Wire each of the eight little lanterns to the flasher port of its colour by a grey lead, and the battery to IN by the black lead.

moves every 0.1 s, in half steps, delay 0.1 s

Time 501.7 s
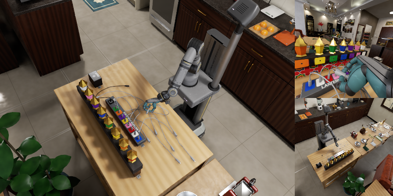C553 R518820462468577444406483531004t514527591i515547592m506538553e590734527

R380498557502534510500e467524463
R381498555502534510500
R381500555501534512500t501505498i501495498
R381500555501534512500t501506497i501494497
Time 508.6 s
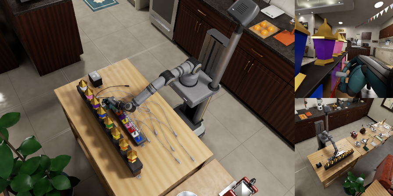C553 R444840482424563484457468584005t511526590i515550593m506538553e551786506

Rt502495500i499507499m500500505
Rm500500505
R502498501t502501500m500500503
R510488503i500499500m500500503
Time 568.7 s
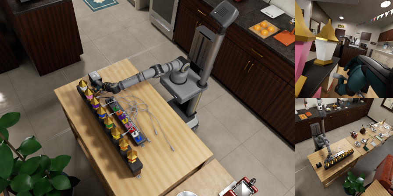C553 R422836520433574493456468584014t514521590i514558591m505537564e537796532

R563440545
R557448542
R542462532
R531472522
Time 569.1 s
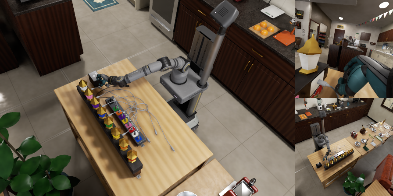C553 R432825527433574493456468584014t514521590i514558591m505537563e548778533

hold
hold
R501500503
hold
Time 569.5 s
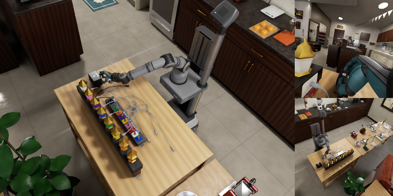C553 R436822529433574493456468584014t514521590i514558591m505537563e552773534

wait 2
B499495500
B497485500
B495472500
B493461499
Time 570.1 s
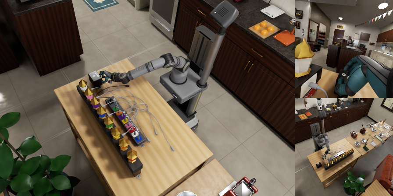C553 R435822531433574494457468584014t514521590i514558591m505537563e551773536

B491452499
B489444499
B488437499
B488432499
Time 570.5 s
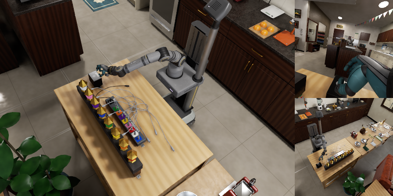C553 R427822548433574494457468584014t514521590i514558591m505537563e543773553

B487429499
B487428499
B487429499
B488432499
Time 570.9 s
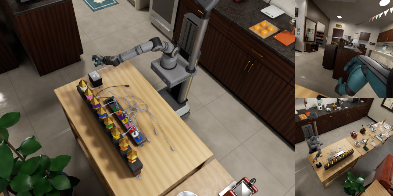C553 R415822574433574494457468584014t514521590i514558591m505537563e531773579

B488437499
B490444500
B491453500
B493463500
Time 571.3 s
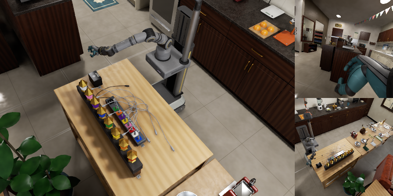C553 R404822599433574494457468585014t514521590i514558591m505537563e520773602

B495474499
B498486500
hold
hold
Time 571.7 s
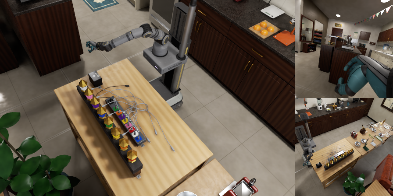C553 R399822610433574494457468585014t514521590i514558591m505537563e515773613

R501498498
hold
hold
R506500496501494498500
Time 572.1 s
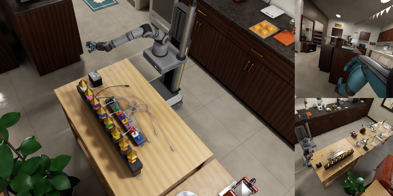C553 R399822609433574494457468585014t514521590i514558591m505537563e515773613

R513502491499488497500
R524504483500476496500
R532506476499468493500
R539508470500460491500
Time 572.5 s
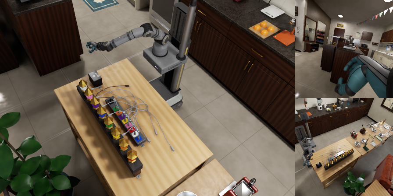C553 R401822608435575490452469582014t514521590i514558591m505537563e517771614

R543510467500458491500
R546510465500454491500
R546510465500454491500
R547510463501454489500
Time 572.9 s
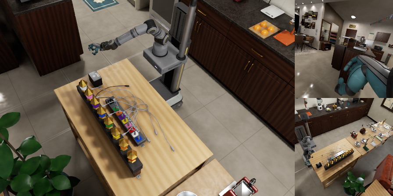C553 R408824602442578475432471568014t514521590i514558591m505537563e524765616

R546510465501454489500
R546514465499454488500e530486502
R546516465499454488500e534500476
R546514465499454488500e532506471
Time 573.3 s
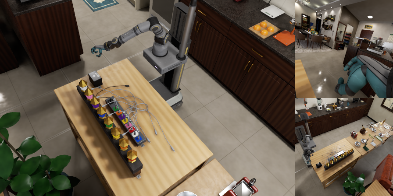C553 R417825595455581462415475547014t514521590i514558591m505537563e529761619

R543506463500454491500e524502483
R543506463500454491500
R544508464500454491500
R544510464500454491500
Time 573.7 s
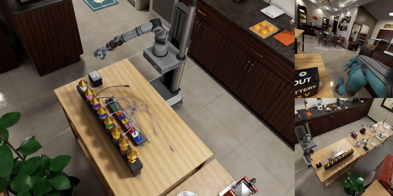C553 R425828588472583452404481523014t514521590i514558591m505537563e534761615

R544510464500454491500
R544510461499454488500
R542510460499454488500
R542510460501452489500
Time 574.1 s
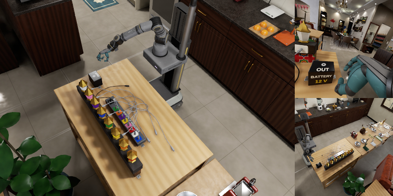C553 R433829582490584447401486496014t514521590i514558591m505537563e533760618

R544512461501452489500
R544510461500454491500
R544510461498454490500
R544510461498454490500
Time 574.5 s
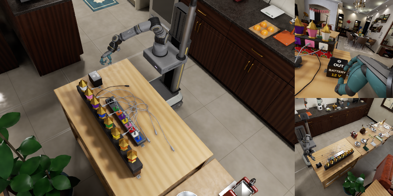C553 R441831575510584447405492469014t514521590i514558591m505537563e530761618

R544512461501454489500
R544510461501454489500
R544510459501454489500
R543510459498454490500
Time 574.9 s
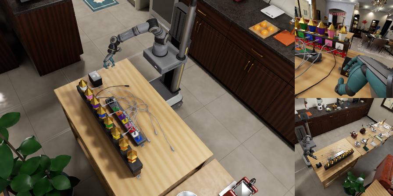C553 R448833569526583452415497448014t514521590i514558591m505537563e527764616

R543512457498454490500
R544512459500454491500
R544510459501454489500e477534473
R544510459501454489500
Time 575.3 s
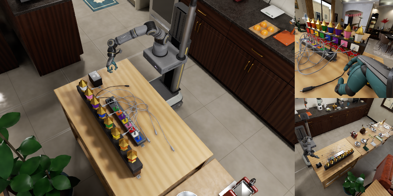C553 R458835561545581463434502425014t514521590i514558591m505537563e523768613

R544512459501454489500
R544516459498454490500
R543522463498456490500
R540538468498458490500
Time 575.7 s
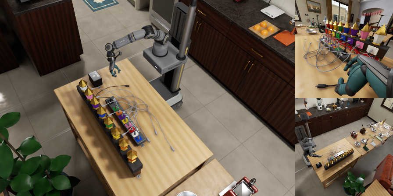C553 R466837555558578477457505410014t514521590i514558591m505537563e519774609

R537552474500460491500
R534570481500462491500
R528578489499466493500
R521570494500474496500
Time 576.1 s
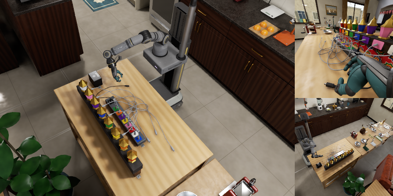C553 R473845550566575492480507402014t514521590i514558591m505537563e514783605

R514554498500482496500
R509532500
hold
hold
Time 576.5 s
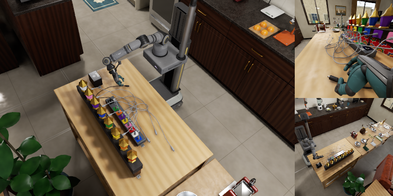C553 R476855550568573501493507401014t514521590i514558591m505537563e510791603

hold
hold
R509506500499498502500
R518516500
R530530499i500499500
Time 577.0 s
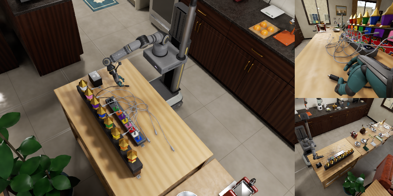C553 R476856550569573501494507400014t514521590i514558591m505537563e510791603

R533538501500498500500
R526538502
R515530501500498500500
R504518500
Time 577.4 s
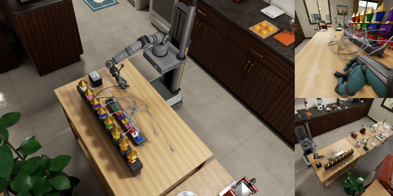C553 R482862549568573502495507400013t514521590i514557591m505537563e512791601

hold
R499504502
hold
Rt501504501i500496501
